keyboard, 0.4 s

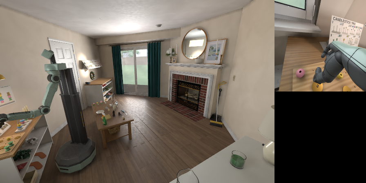R -1500 732 948, -7 95 -31, -98 0 21, 28, tips 22 24 129, 22 89 130, 8 52 89, -13 48 80. Base. Camera 853, -1 29 96, 100 4 0

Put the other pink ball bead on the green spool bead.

> d16 f42 s65 q2
